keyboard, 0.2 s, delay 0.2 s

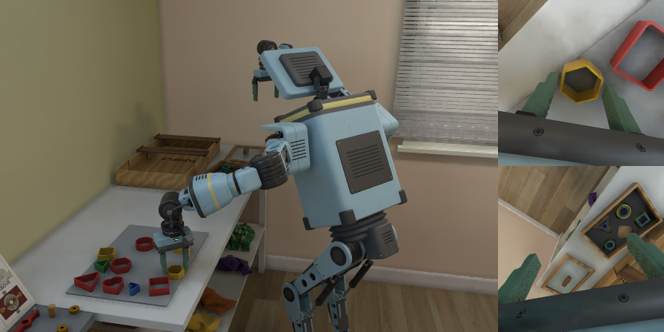R 79 430 2063, 0 100 0, -80 0 -60, 110. L -226 800 1261, 0 100 0, -89 0 -46, 57. Base. Camera 841, 0 35 94, 100 -1 0

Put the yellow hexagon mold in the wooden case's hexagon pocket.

L> f1
